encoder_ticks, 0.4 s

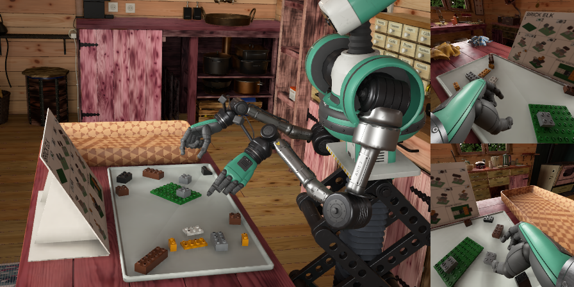R joints -4 19 6 125 26 -64 48, 487 -228 95, 30 55 -78, 88 -48 0, 29, tips 15 17 124, 15 77 125, 6 43 75, -10 40 66, -21 39 60. L joints 17 10 -56 117 -37 -103 124, 429 18 76, 55 -26 -79, -41 -91 2, 29, tips 15 -16 124, 15 -77 125, 6 -43 74, -10 -40 66, -22 -39 59. Torso joints 246. Base. Camera 556 1507 711, -8 -95 -32, -100 7 4
2007,2260,2121,3473,2340,1324,2596,29,15,17,124,15,77,125,6,43,75,-10,40,66,-21,39,60,2240,2164,1412,3378,1629,875,3454,29,15,-16,124,15,-77,125,6,-43,74,-10,-40,66,-22,-39,59,246,0,0,2048

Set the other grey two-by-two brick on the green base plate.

2009,2252,2073,3433,2284,1348,2586,29,15,16,124,15,77,125,6,43,75,-10,40,67,-21,39,60,2135,2185,1416,3454,1517,737,3528,29,16,-16,124,15,-77,125,6,-44,74,-10,-41,66,-21,-39,59,246,0,0,2048
